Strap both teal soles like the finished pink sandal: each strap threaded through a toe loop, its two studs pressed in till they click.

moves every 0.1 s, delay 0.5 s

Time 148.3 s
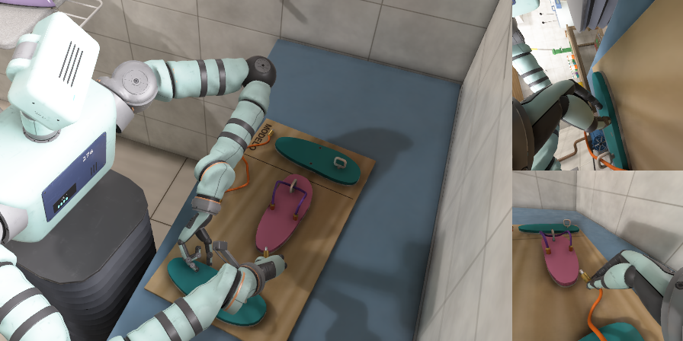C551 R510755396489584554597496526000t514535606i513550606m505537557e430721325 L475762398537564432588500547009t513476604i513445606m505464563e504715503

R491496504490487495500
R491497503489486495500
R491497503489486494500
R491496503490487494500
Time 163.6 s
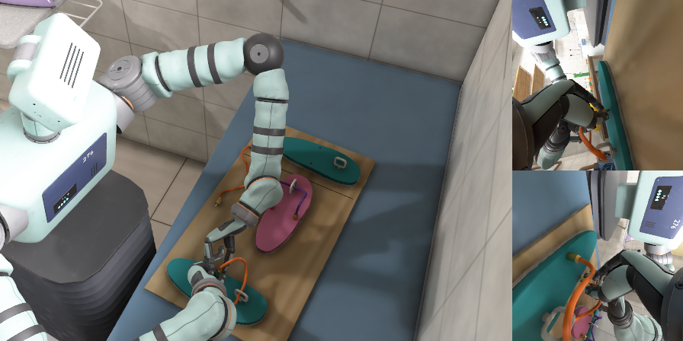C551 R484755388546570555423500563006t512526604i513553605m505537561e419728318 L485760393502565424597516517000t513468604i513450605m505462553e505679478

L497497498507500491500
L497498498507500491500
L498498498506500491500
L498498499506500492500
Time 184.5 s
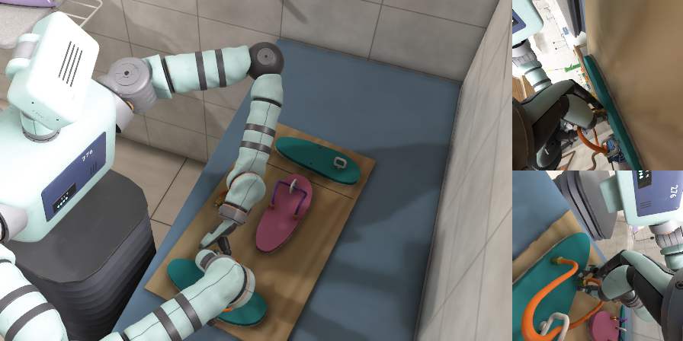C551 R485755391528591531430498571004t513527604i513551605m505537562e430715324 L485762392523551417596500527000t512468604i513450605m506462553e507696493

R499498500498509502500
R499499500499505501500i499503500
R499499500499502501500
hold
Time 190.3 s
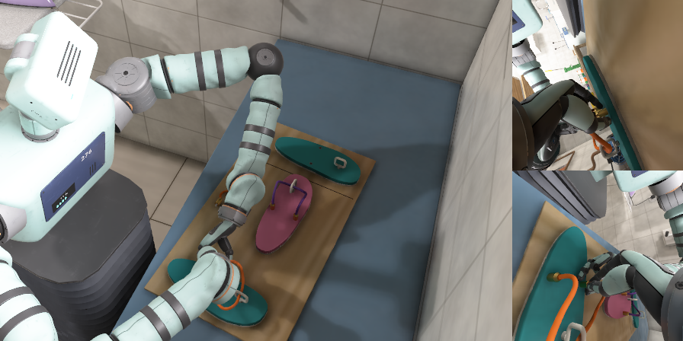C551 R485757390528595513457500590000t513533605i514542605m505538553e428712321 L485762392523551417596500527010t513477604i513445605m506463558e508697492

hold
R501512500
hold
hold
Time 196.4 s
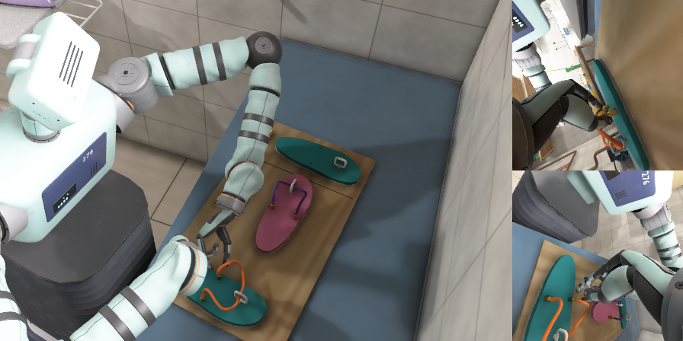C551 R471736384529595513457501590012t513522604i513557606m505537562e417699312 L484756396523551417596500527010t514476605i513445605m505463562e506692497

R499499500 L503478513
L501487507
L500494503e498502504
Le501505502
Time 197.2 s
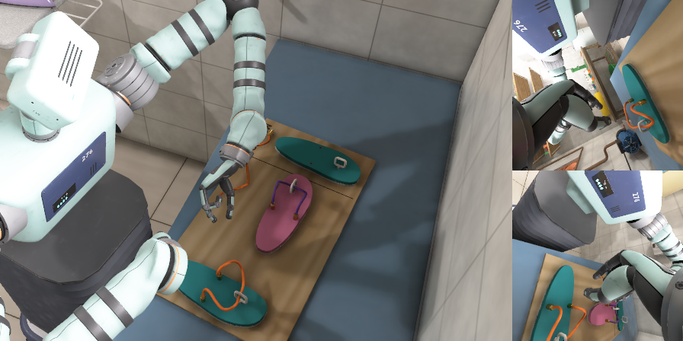C551 R465730381528595513457500590012t513522604i513557606m505537562e410694309 L486733411523551417596500527010t513476605i513445605m505463562e492671514

Re500494501
Re497479502
Re497472504
Re498472506
Re497472506
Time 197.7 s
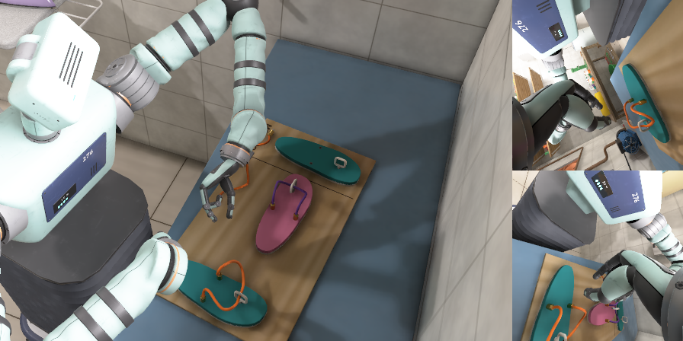C551 R465730381528595513457500590012t513522604i513557606m505537562e410694309 L486733411523551417596500527010t513476605i513445605m505463562e492672515

Re498473509
hold
hold
hold
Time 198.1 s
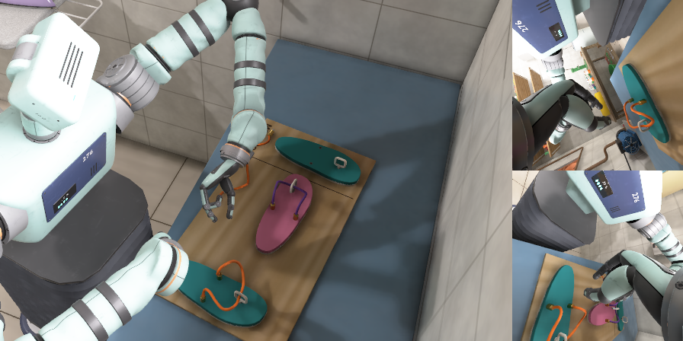C551 R465730381528595513457500590012t513522604i513557606m505537562e409687310 L486733411523552417596500527010t513476605i513445605m505463562e492672514

hold
R499499500500501500500
R498499500500503501500
R498501500501507504500e500507497
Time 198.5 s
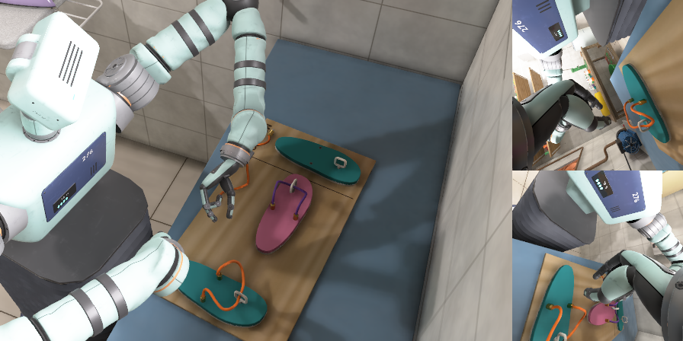C551 R465730381528595513457500590012t513522604i513557606m505537562e408676312 L486733411523552417596500527010t513476605i513445605m505463562e492672514

R499503499501511506500e500516495
R499504498501515508500e499523492
R499504497503520510500e497527491
R500505495504525512500e495533490
R501505492505530513500e491537489
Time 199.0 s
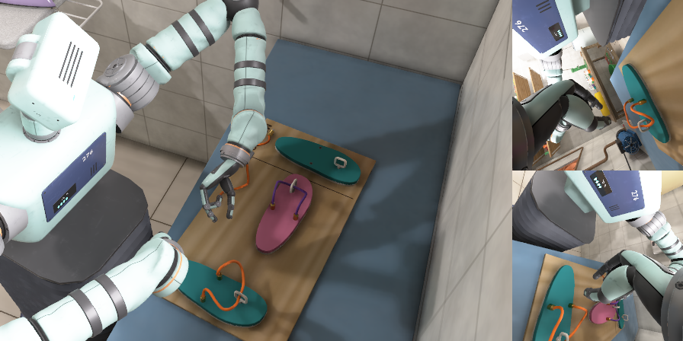C551 R465730381527595513460499592012t513522604i513557606m505537562e407676312 L486733411523551417596500527010t513476605i513445605m505463562e492672514

R503503489507535514500e487538490
R504503485509539515500e481539490
R505502481511542516500e478539492
R506501476514544516500e475538494
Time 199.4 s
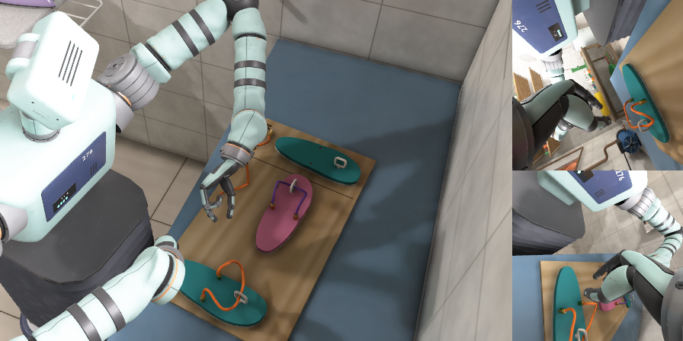C551 R464732380516598510487492599012t513522604i513557606m505537562e406685309 L486733411523552417596500527010t513476605i513445605m505463562e492671514

R506500472516545515500e471536495
R505499467517546514500e469533497
R504498464518545512500e468529500
R502497462519543509500e468525502
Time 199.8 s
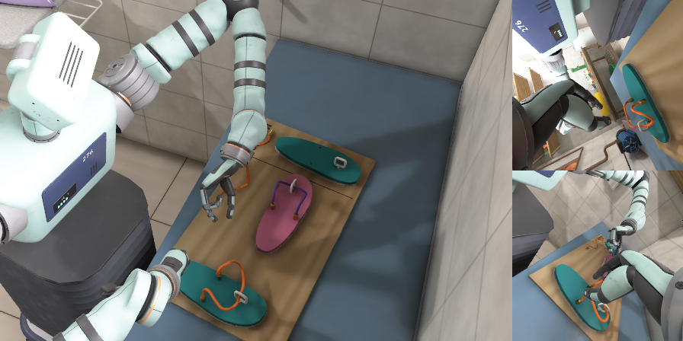C551 R466734374501599517544485589012t513522604i513557606m505537562e400701304 L486733411523552417596500527010t513476605i513445605m505463562e492672514

R500496462518540507500e470520503
R498497463516535506500e474516503
R496497467514530504500e477512503
R496497473512524502500e481509503
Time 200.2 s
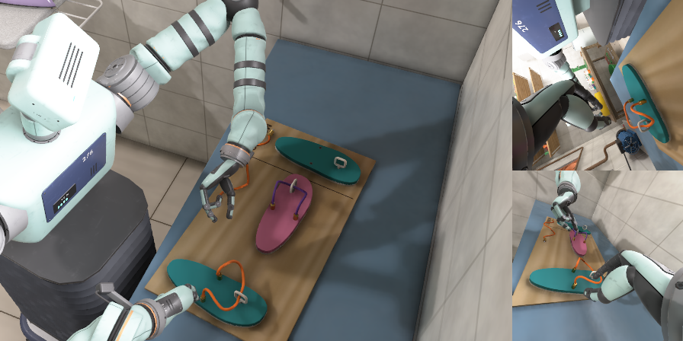C551 R469734361499591542593485535012t513522604i513557606m505537562e387716302 L486733411523552417596500527010t513476605i513445605m505463562e492672514

R496496480509518501500e487506503
R497497488505511500500e493504502
R498498495502505500500e498502501
hold
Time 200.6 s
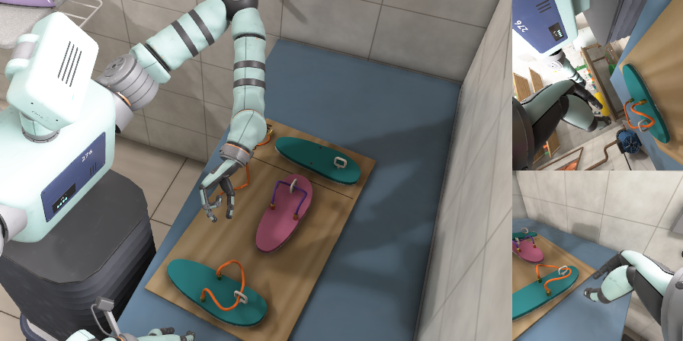C551 R470733345520578560597494475012t513522604i513557606m505537562e373725303 L486733411523552417596500527010t513476605i513445605m505463562e492672514

hold
hold
hold
hold
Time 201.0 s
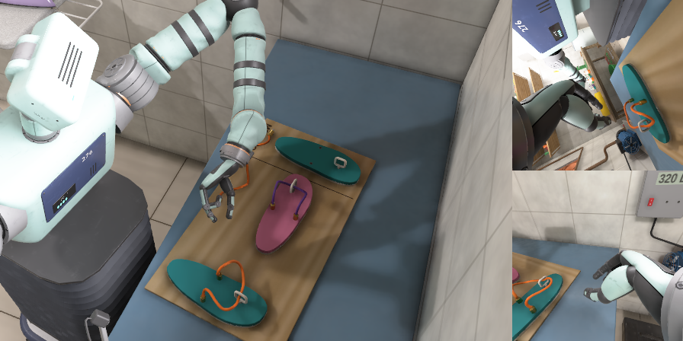C551 R469732337534571562588500453012t513522604i513557606m505537562e366728304 L486733411523552417596500527010t513476605i513445605m505463562e492672514

R499498502
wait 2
R500498501
L500498500500499500500
L501498496501497502500
L503498489501493506500
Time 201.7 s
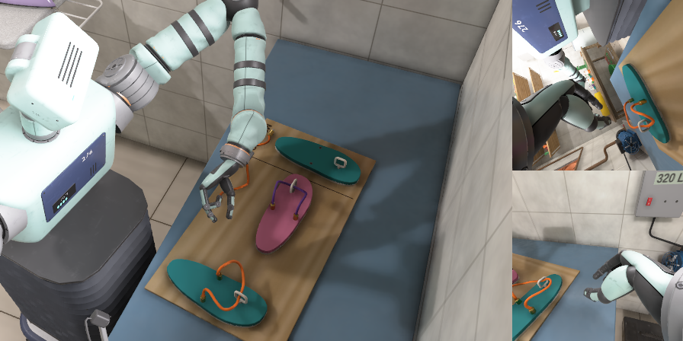C551 R469732337534571562588500452012t513522604i513557606m505537562e366728304 L486733411523552417596500527010t513476605i513445605m505463562e492672514

L506498481502488510500e511508488
L507498475504484514500e514512484
L506499471504480519500
L504500468505476525500
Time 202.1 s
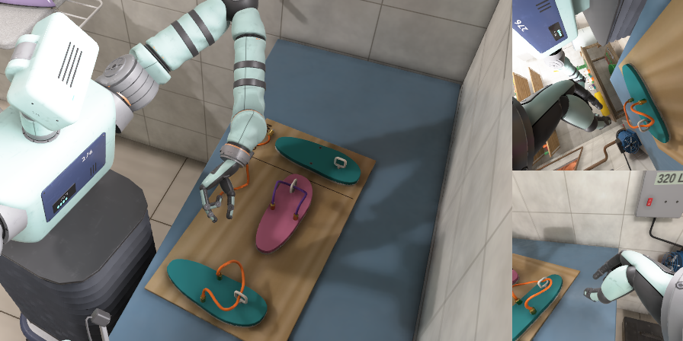C551 R469732337534571562588500452012t513522604i513557606m505537562e366728304 L486733411524552418596500528010t513476605i513445605m505463562e492672514

L501501468507474531500
L498503471508473536500
L493504475509473540500e516546482
L489504481511474543500e512551483
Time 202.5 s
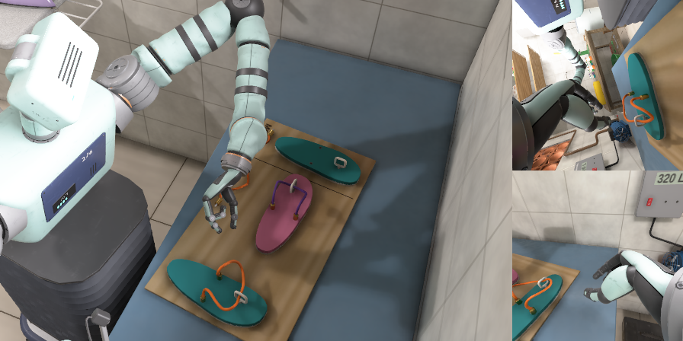C551 R469732337534571562588500452012t513522604i513557606m505537562e366728304 L489733403529559424589513544010t513476605i513445605m505463562e496674509

R499498501 L486503488513476546500e508553487
L485500495513479546500e503553491
L486498502513483544500e498552495
L487494507512486540500e495548498
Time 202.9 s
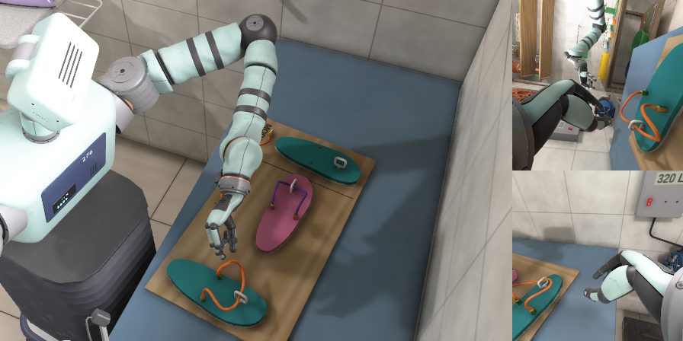C551 R469732337534571562588500452012t513522604i513557606m505537562e366728304 L490735389522579443553539575010t513476605i513445605m505463562e504685499

L490492511510490535500e492542500
L493492512508493529500e491535502
L495493511506495522500e492526502
L497495508504497515500e494519501
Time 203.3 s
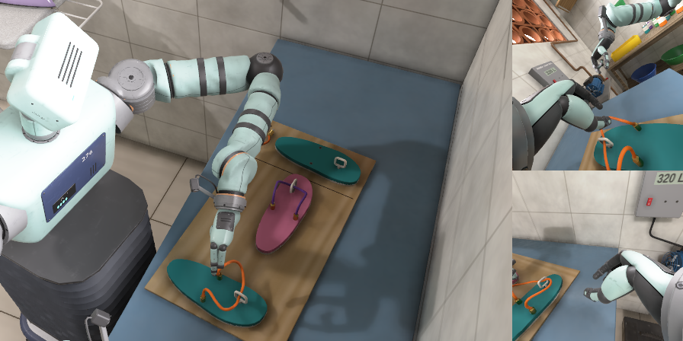C551 R469732337534571562588500452012t513522604i513557606m505537562e366728304 L483738383479590461492538592010t513476605i513445605m505463562e508707494

L498496505502499508500e497510499
hold
hold
hold
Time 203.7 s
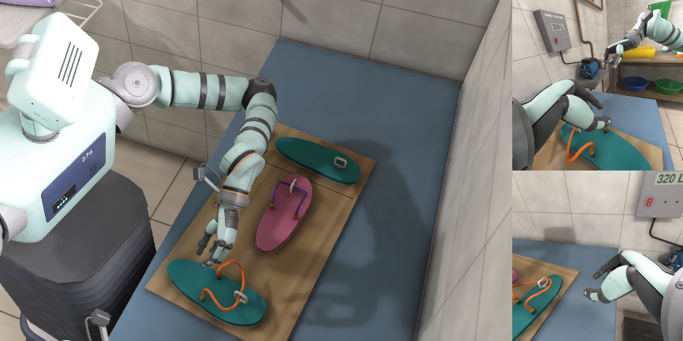C551 R469732337534571562588500452012t513522604i513557606m505537562e366727304 L477734388439573468463509592010t513476605i513445605m505463562e504726494

hold
hold
L500498501
hold
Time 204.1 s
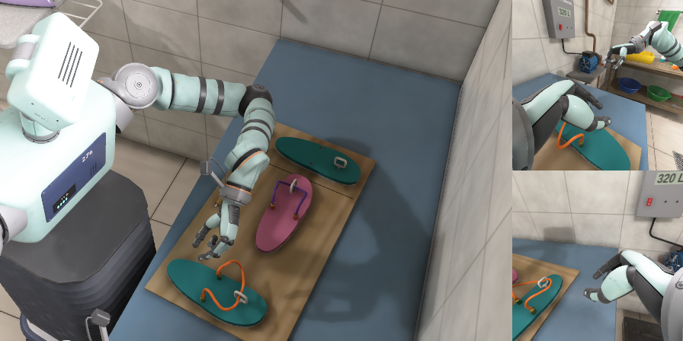C551 R469732337534571562588500452012t513522604i513557606m505537562e366728304 L476733390430564469460500591010t513476605i513445605m505463562e503731494

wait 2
B500505502
B499516506
L501499504 B498529511
B498541515
B498550518
B497556521
B496560523
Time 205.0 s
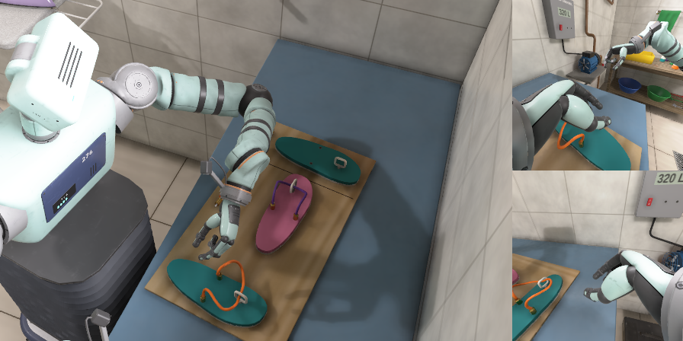C551 R469732337534571562588500452012t513522604i513557606m505537562e367728304 L477733390430564469459500591010t513476605i513445605m505463562e503730495

B496561523
B496558522
B497553520
B498545517
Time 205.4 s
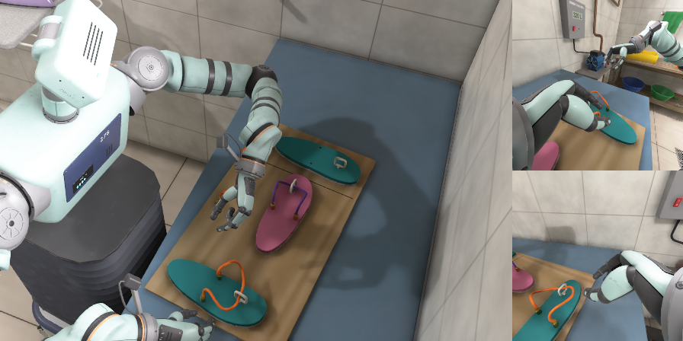C551 R482732357531571563590500456012t513522604i513557606m505537562e381727319 L487733411431564466455500590010t513476605i513445605m505463562e508731517

B498535513
B499522508
B500510503
hold
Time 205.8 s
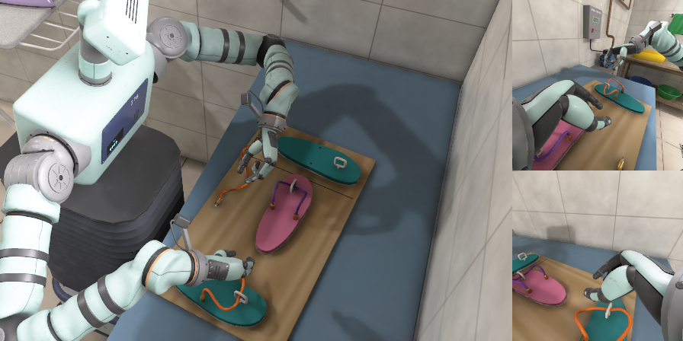C551 R499732389526571565593500463012t513522604i513557606m505537562e400728343 L500733442434564461449500586010t513476605i513445605m505463562e514730549

hold
hold
hold
hold
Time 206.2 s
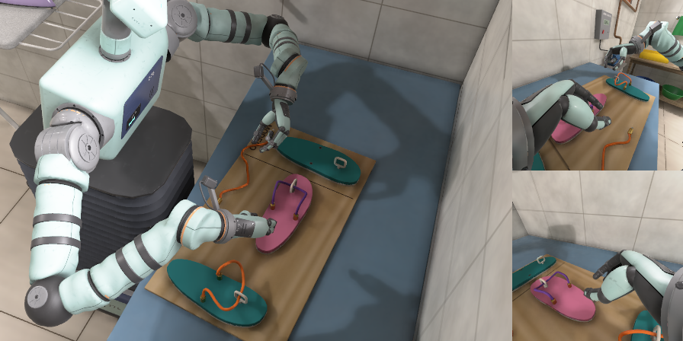C551 R508731409523571566594500467012t513522604i513557606m505537562e411728359 L507733462435564458446500584010t513476605i513445605m505463562e516730569

hold
hold
hold
L498505500500501500500t500501500i500499500
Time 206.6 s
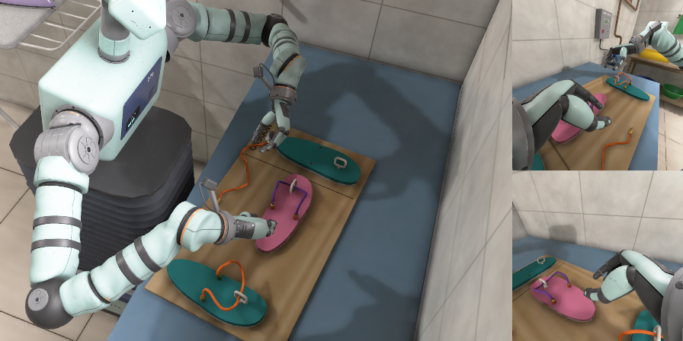C551 R508732408524571567594500467012t513522604i513557606m505537562e411728359 L507733461436564459446500584010t513476605i513445605m505463562e516730569

L497512499499503501500
L496521498499505501500
L495529497499506501500
L494534496499506501500
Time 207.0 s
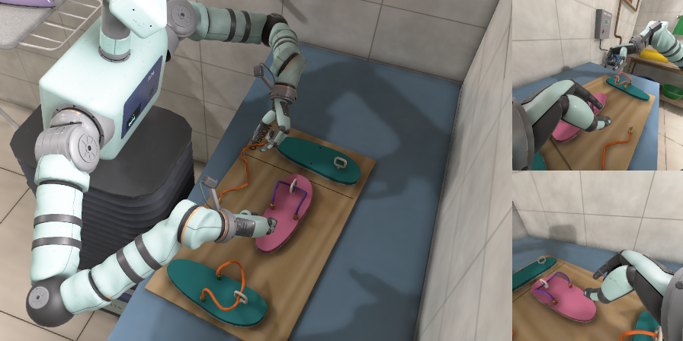C551 R508732408524571567594500467012t513522604i513557606m505537562e411728359 L507733462436564459446500584010t513476605i513445605m505463562e516730569

L492534496499506501500
L492529497500504501500
L493523498500502500500
L495515499
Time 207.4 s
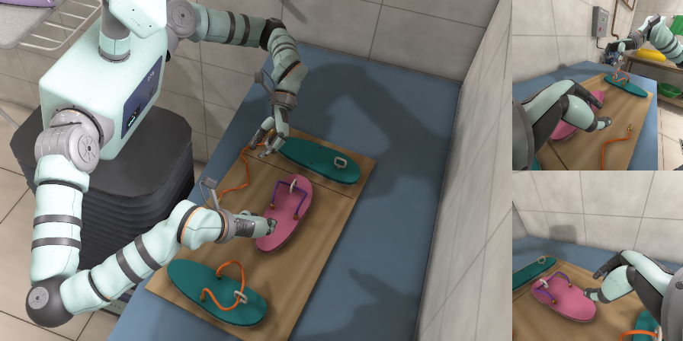C551 R508732408524571567594500467012t513522604i513557606m505537562e411728359 L506739461433563461450500586011t513477605i513444605m505463562e515735568

L497509499
hold
L498500501
hold
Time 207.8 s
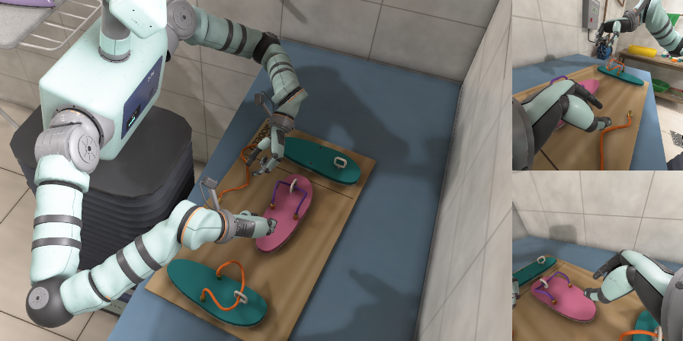C551 R508732408524571567594500467012t513522604i513557606m505537562e411728359 L503754459429561466457500590011t513477605i513444605m505463562e511744566

hold
hold
Le503495500
Le510482503
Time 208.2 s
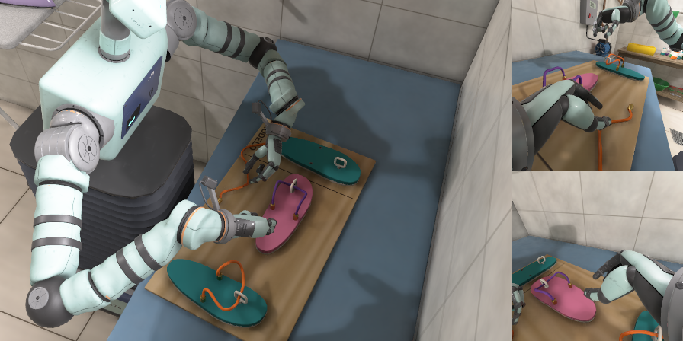C551 R508732408524571567594500467012t513522604i513557606m505537562e411728359 L502759459429562467458500591011t513477605i513444605m505463562e509748565

Le515472505
Le516469503
Le514471501
hold
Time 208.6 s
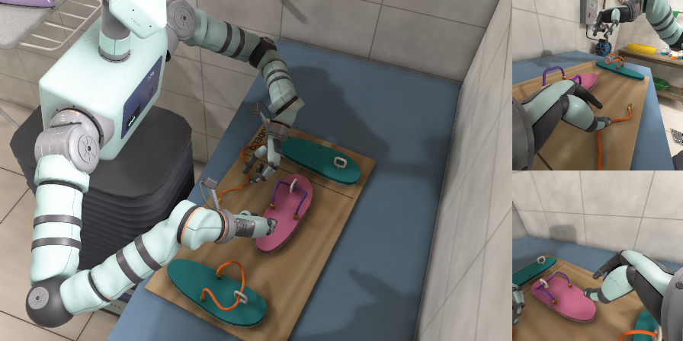C551 R508732408524571567594500467012t513522604i513557606m505537562e411728359 L501759459429562466458500591011t513477605i513444605m505463562e509748566

hold
L496501499
L493505498
L491510497e499505495
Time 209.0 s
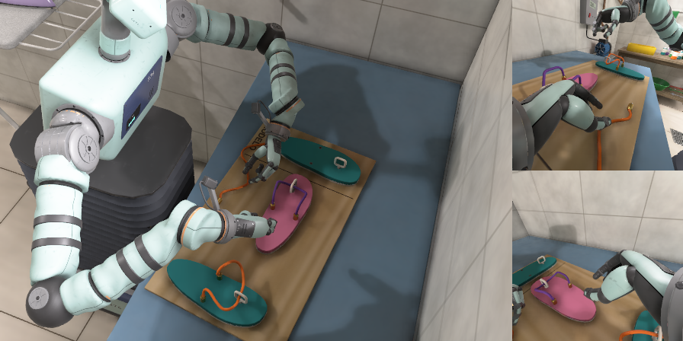C551 R508732408524571567594500467012t513522604i513557606m505537562e411728359 L501759459429562467458500591011t513477605i513444605m505463562e514737568

L489513496
L490512497500500500500
L493511498
L496508499
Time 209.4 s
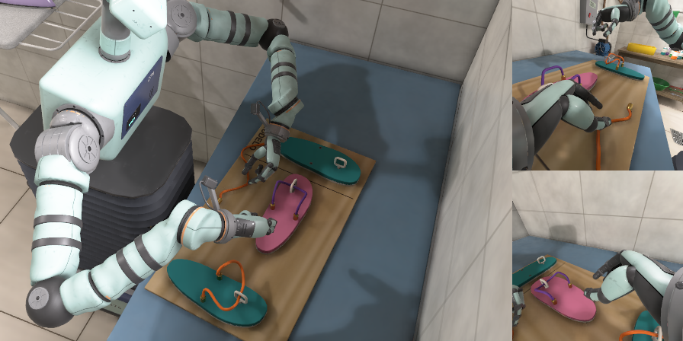C551 R508732408524571567594500467012t513522604i513557606m505537562e411728359 L500760458429562466457500591011t513477605i513444605m505463562e516733568

L497504500
L497504501t499496500i500503500
Lt498494500i499504500
Li499505500
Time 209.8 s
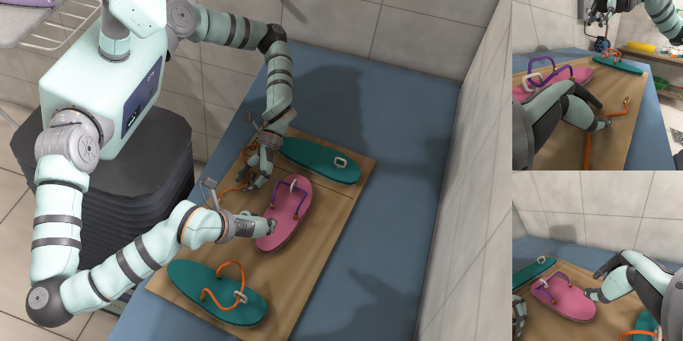C551 R508732408524571567594500467012t513522604i513557606m505537562e411728359 L497766456429561467458500591011t513477605i513444605m505463562e515736566

Lt498493499i500506499
Lt498493499i500507499
Lt498493499
hold
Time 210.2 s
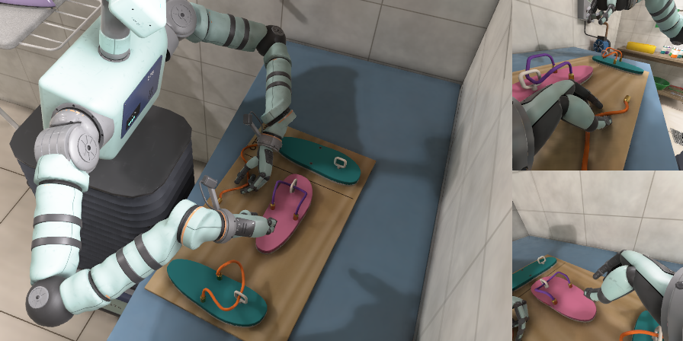C551 R508732408524571567594500467012t513522604i513557606m505537562e411728359 L496767456429561466457501590010t515477605i514444606m505463562e514737566

Lt498495499i500508499
Lt498495499
Lt498495500i500509499
Li500510499
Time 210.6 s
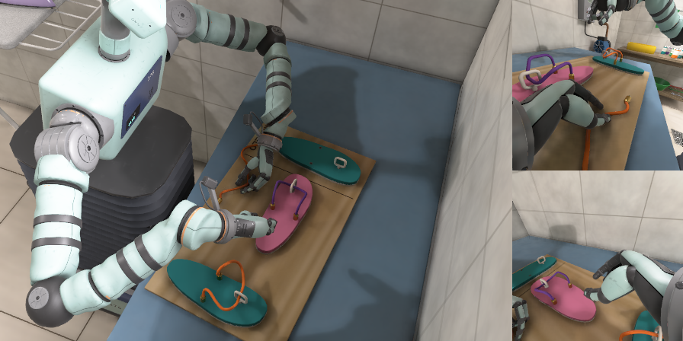C551 R508732408524571567594500467012t513522604i513557606m505537562e411728359 L497767456429561466457501590004t515472605i514446606m505463562e514738566

Lt498495500i500511498
Lt499493499i501512497
Li501513497
Lt499488495i502519494m500500499
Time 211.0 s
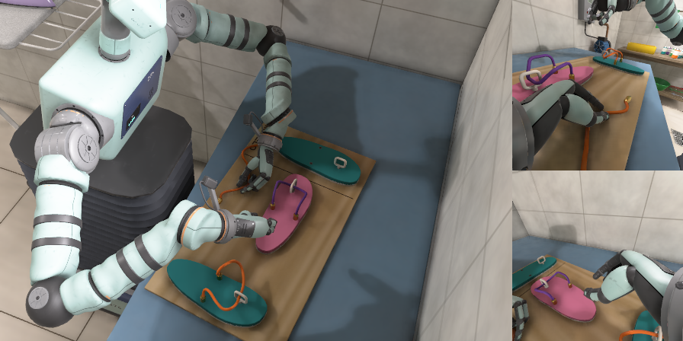C551 R508732408524571567594500467012t513522604i513557606m505537562e411728359 L497767456429561465457501590000t514467605i514447607m505463562e514738566

Lt500479490i504527488m501500497
Lt502472485i506534482
Lm500500497
Li506533483m500500497
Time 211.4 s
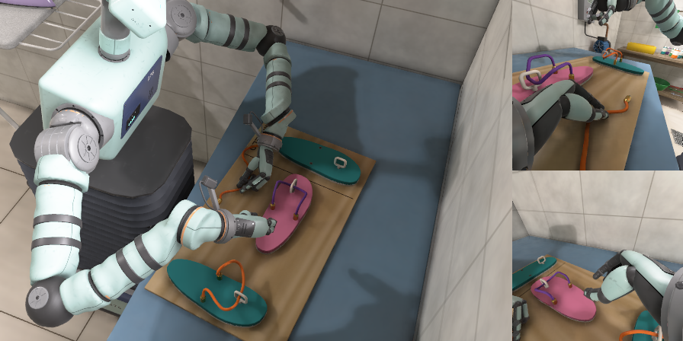C551 R508732408524571567594500467012t513522604i513557606m505537562e411728359 L497767456429561466457501590000t514464606i514450607m505463562e514737566

hold
Lm500500497
hold
Lm500500498
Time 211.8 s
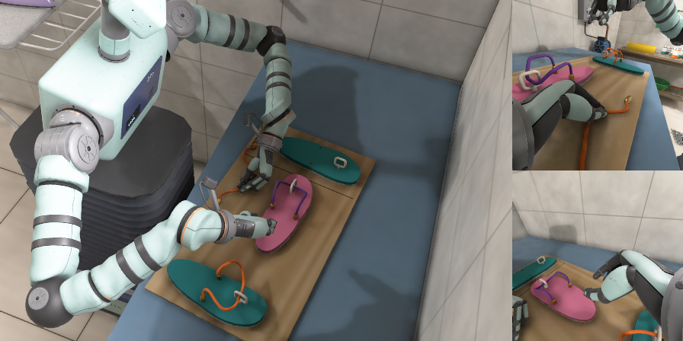C551 R508732408524571567594500467012t513522604i513557606m505537562e411728359 L497767456429561466457501590000t514462605i514451607m506463560e514738566

Lt501475487i505531484m500500498
L496503502t501478489i505529486m500500498
L497501502t500480491i504527488m500500498
L498498501t500481491i504526489m500499498
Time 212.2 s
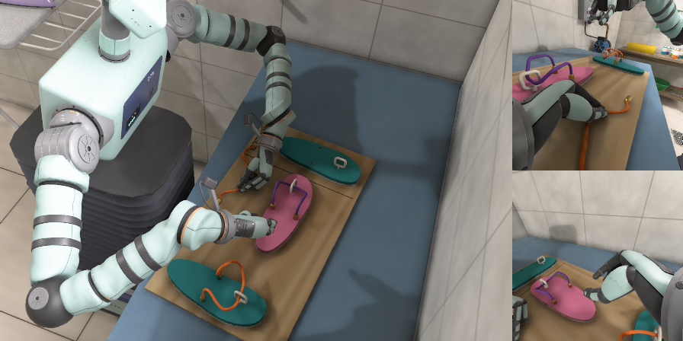C551 R508732408524571567594500467012t513522604i513557606m505537562e411728359 L497767456429561465457501590000t515462605i514452607m505463556e514738566

L499493501500500500500t501482492i504525490
L500486502t500484493i503521491
L501481502t500488495i503516494
L501480502t500492497i502512496
L500481502t499492497m500500501
L500485501t501492498i500509497
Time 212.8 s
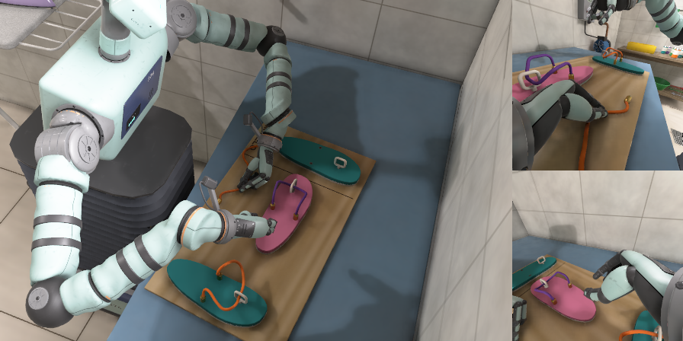C551 R508732408524571567594500467012t513522604i513557606m505537562e411728359 L497767456429561466457500590000t514463605i514452607m505463553e515737565

L499490501t502490497i501511496
L499495501t502488496i501513495
Lt502495498i500507498m500501501
Lt502494498m500501503
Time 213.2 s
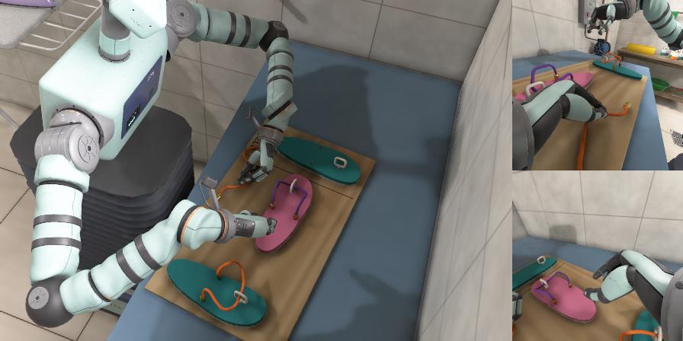C551 R508732408524571567594500467012t513522604i513557606m505537562e411728359 L497760456429561466457501590000t513462604i516457606m505462552e516733566

L499498501t503493497i501508497m500501504
Lt502495498i500505498m500500502
Lt502497499i500503499m500500502
Lt502496498i501505498m500500502
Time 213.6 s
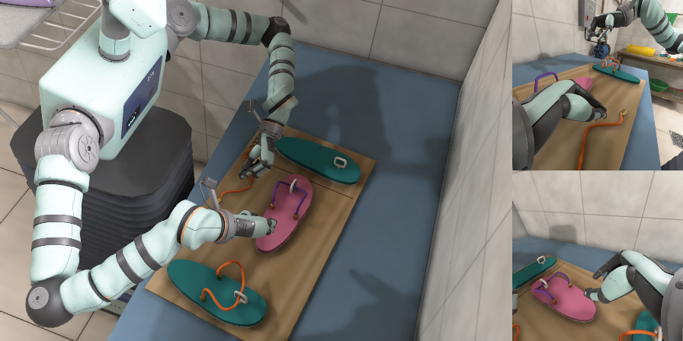C551 R508732408524571567594500467012t513522604i513557606m505537562e411728359 L497756457429561466457501590000t511463605i515457606m505462553e517730567

Lt502495498m500500501e501498499
Le507482498
Le511466496
L499499500t502496499i501504499e511461494
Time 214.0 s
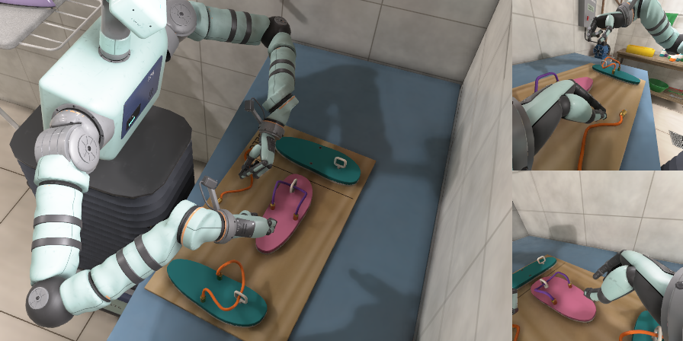C551 R508732408524571567594500467012t513522604i513557606m505537562e411728359 L497755457429561466457501590000t511464605i514456606m505463557e517730567

Lm500500499e510461492
Le508466491
L500498501t501496498e505473491
Le503479492
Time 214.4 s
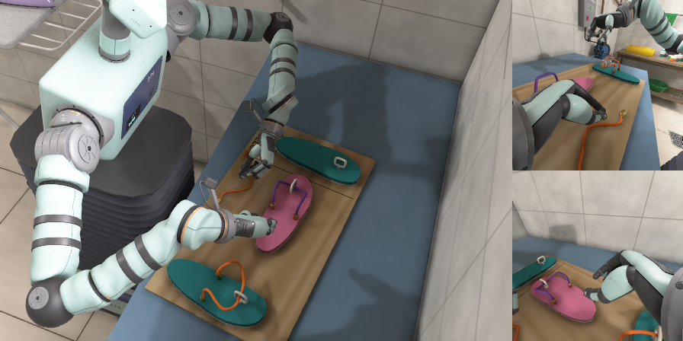C551 R508732408524571567594500467012t513522604i513557606m505537562e411728359 L497756457429561466457501590000t511464604i514456605m505463558e519727566

Le502486494
hold
L499499501
Lt501496499
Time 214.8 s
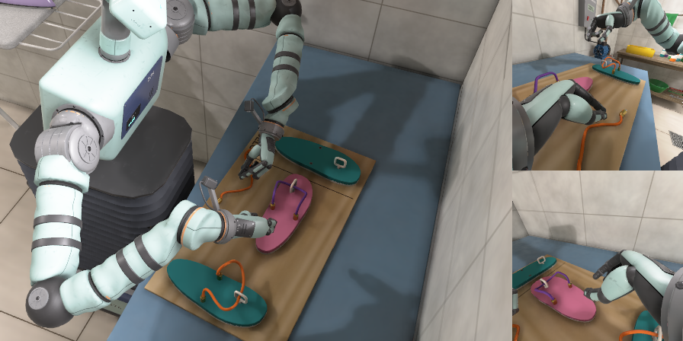C551 R508732408524571567594500467012t513522604i513557606m505537562e411728359 L497756456429561466457501590000t511465604i515456606m505463557e523710563

Li501503499
Lt501497499
L497499500500497500500t501501499i500499500m500500501
L495499500500494500500t501509500i500491501m500500504
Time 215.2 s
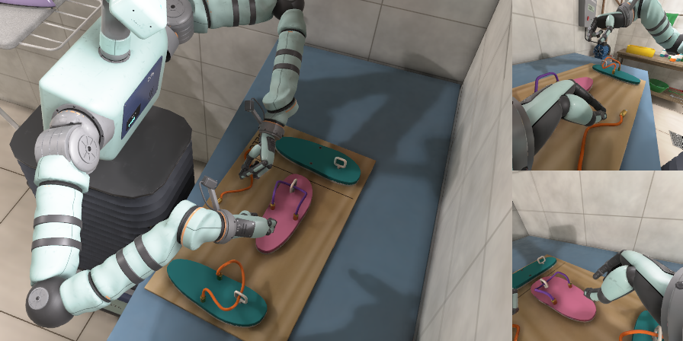C551 R508732408524571567594500467012t513522604i513557606m505537562e411728359 L497756457429561466457501590000t511465604i515456606m505463557e524703561

L492499499500490499500t501514500i499486500m500500505
L491499498501486499500i498488500
L490498499501484500500t500507500m500500502
L490499499501482499500
L491501499502482499500i499500500
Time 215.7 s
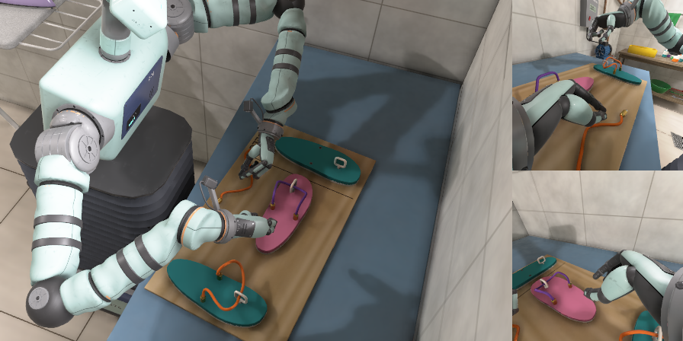C551 R508732408524571567594500467012t513522604i513557606m505537562e411728359 L497756456430561463454501589000t511466604i515456606m505463558e524701560

L491501499502482499500t500500501
L490502498501482499500
L490504498501482499500
L489505499502482499500t501499500
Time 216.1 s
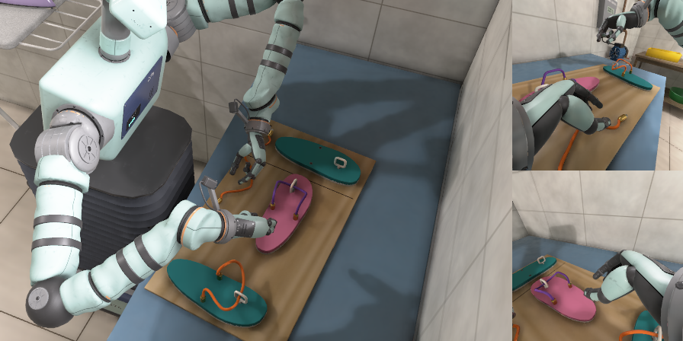C551 R508732408524571567594500467012t513522604i513557606m505537562e411728359 L493756455440562450436500577012t512478604i513443606m505463562e523684550

L489505499502482499500
L490504498501482499500
L491504498500484499500
L493503499500488499500
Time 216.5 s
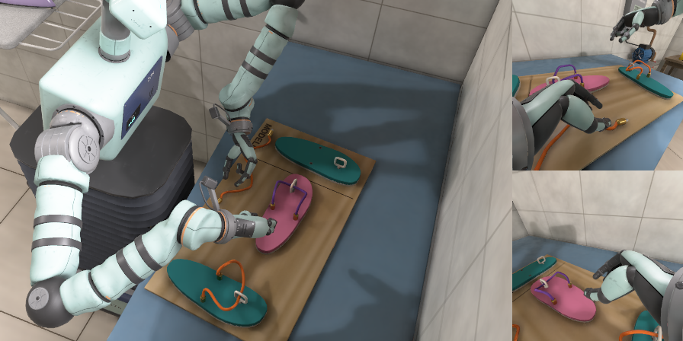C551 R508732408524571567594500467012t513522604i513557606m505537562e411728359 L490757454456564437417500556013t512479605i513443606m505463562e521676534

L496502500500492499500
L498500501
L499499501500499500500
Lt500499500
